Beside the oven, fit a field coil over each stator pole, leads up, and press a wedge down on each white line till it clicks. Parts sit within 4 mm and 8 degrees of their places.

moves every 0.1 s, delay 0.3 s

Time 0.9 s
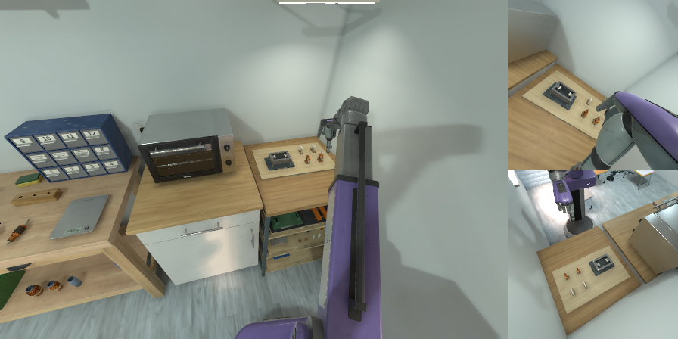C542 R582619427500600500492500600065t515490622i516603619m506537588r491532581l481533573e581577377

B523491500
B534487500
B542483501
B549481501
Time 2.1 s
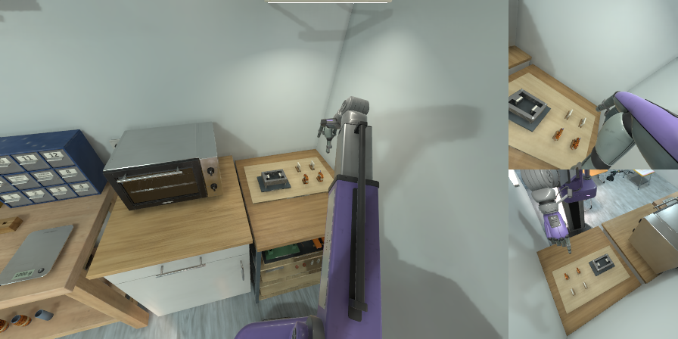C541 R574614428500600500492500600065t515490622i516603619m506536587r491532579l482532571e573572375

B509497500
hold
hold
hold
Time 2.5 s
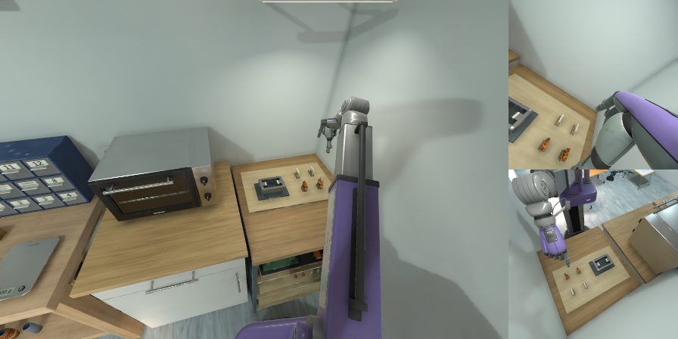C541 R575614426500600500492500600065t515490622i516603619m506536587r491532579l482532571e574572375

hold
hold
hold
R500503499500504500500t500503500i500497501
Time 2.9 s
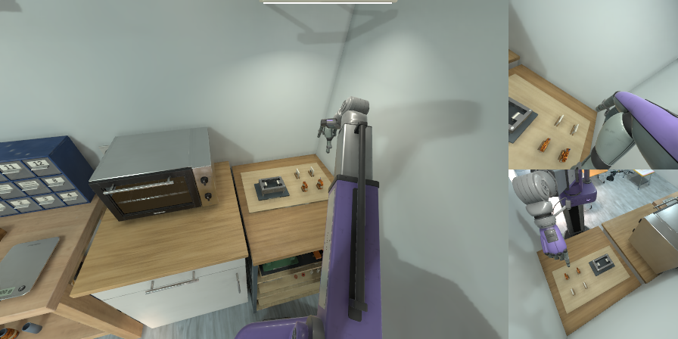C541 R577615426500600500492500600065t515490622i516603619m506536587r491532579l482532571e577573376

R499508500500508499500t500507500i500494502
R498513500501512498500t500510500i500492502
R497517500501515498500t500511500i499490502
R497520500501517498500t500510497i499491498
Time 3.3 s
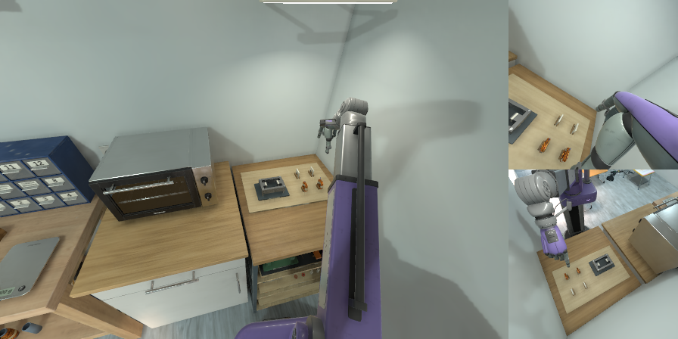C541 R577617426500600500498500600060t515493622i516601619m506536587r491532579l482532571e575575376

R497520501501518498500t500511490i500491494
R497520500501518498500t500510487i500491489
R497520500501518498500t500509488i501491486
R497520501501518497500t501509492i501490490
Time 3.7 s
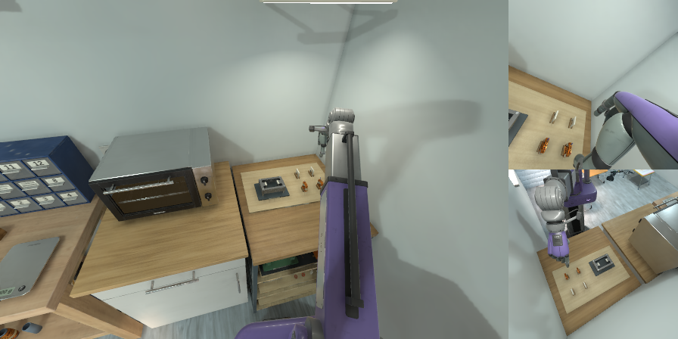C541 R576625427503600500522499598040t515507619i515588619m506536587r491532579l482532571e567583375

R497520501500518497500t502509494i502490494
R497520501500518498500t502510496i502489498
R497520500501518498500t501510498i501494500
R497521500501518497500t500505499i500495500
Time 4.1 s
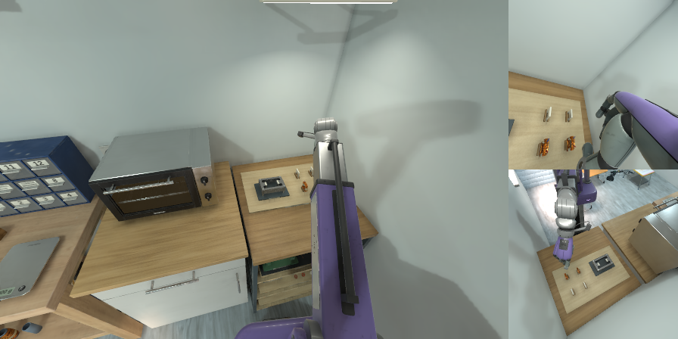C541 R575634427506600500548497588022t516519606i516576606m507536587r491532579l482532571e558591377

R497521501500518498500i500496500
R497520501501518498500
R497520501501518498500t500501500
R498520500500518498500t500499500i500498499
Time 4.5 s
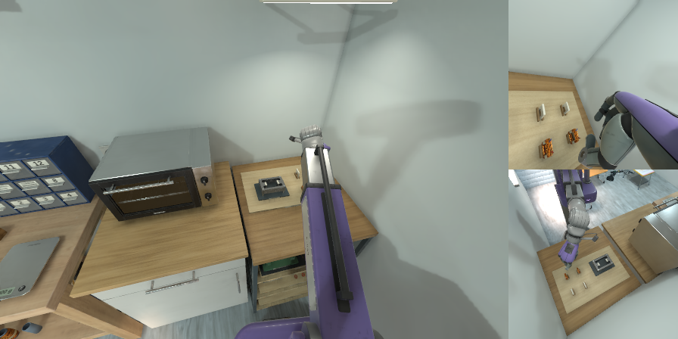C541 R574643428509600499570494572010t517527604i517568605m507536587r491532579l482532571e551599381

R498520501500518498500t501504499i501494498m500499497r500499497l501500498
R498520501500518498500t500501500i500501500m499500500r500500499l501500500
R498520501501518498500i500502501m500500501
R498521500501517498500t500500501l500500501
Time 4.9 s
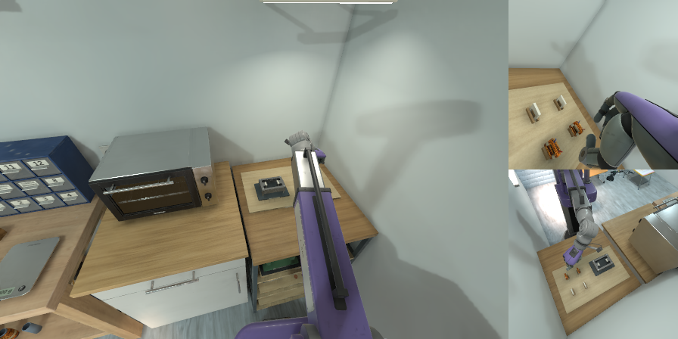C541 R573653428511599497586491550008t517528604i518565605m507536586r491531578l482532570e544608388

R499522500500516498500
R499529500500511499500
R498535501500506500500
R499532500500503500500
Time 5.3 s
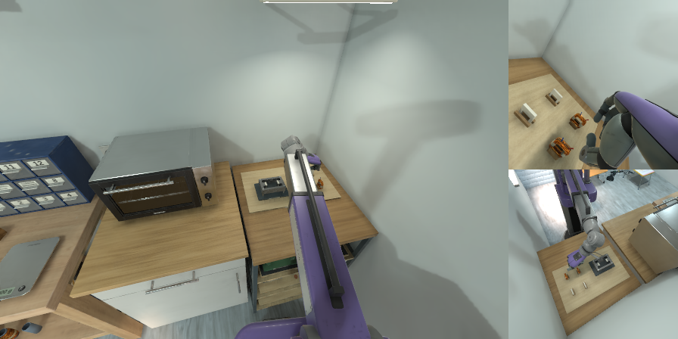C541 R572662429513599495596488526007t517529604i518566605m507536587r491532578l482532570e540616395

R500524499
R501513499500501500500
hold
hold
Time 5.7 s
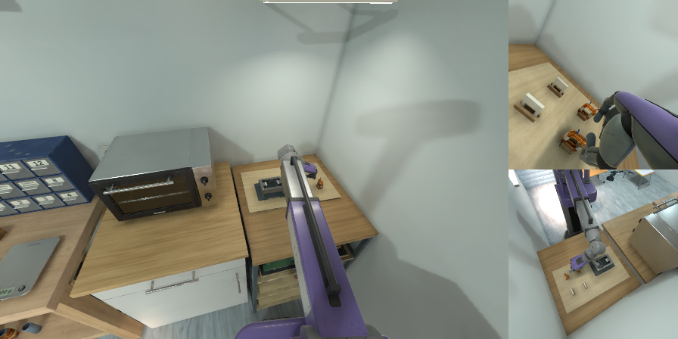C541 R571676429514599494597488520007t517529604i518567605m507536587r491532578l482532570e539628397

hold
R500499499
hold
hold
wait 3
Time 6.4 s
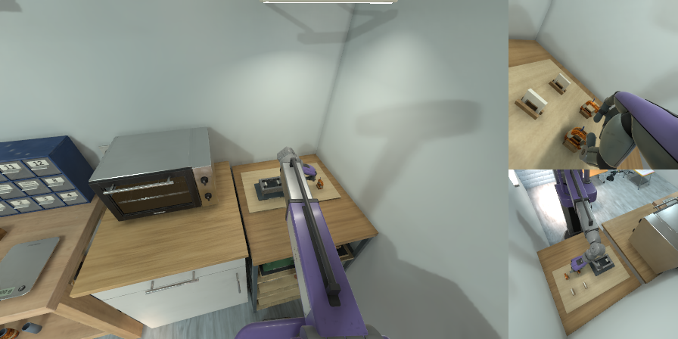C541 R571677429513599494597488519007t517529604i518567605m507536587r491532578l482532570e539629398

hold
R501498499
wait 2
R501499499
hold
R501501499
R500507498
R500514498
R500516498
